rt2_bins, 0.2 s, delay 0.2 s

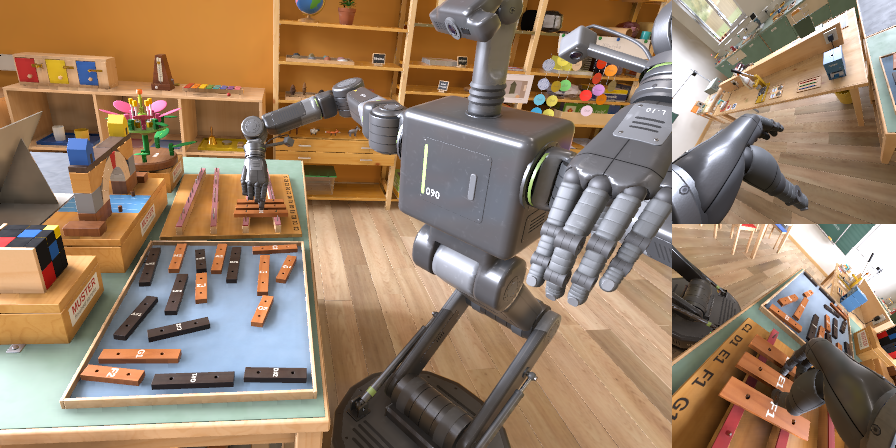R 182 -571 56, 0 -1 -100, 50 86 -1, 12, tips 14 27 124, 15 65 126, 6 44 68, -10 41 60, -22 40 55. L 414 341 403, 0 0 -100, -100 0 0, 96, tips 15 12 123, 21 -106 124, 4 -106 125, -13 -107 122, -28 -104 102. Base. Camera 805 450 586, -60 -67 -44, -76 65 7

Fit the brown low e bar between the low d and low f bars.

0 133 140 149 128 128 128 196 128 128 128 127 129 128 128 128 129 128 128 129 128 128 129 128 128 128 128 128 128 0 128 128 128 128 128 128 128 128 128 128 128 128 128 128 128 128 128 128
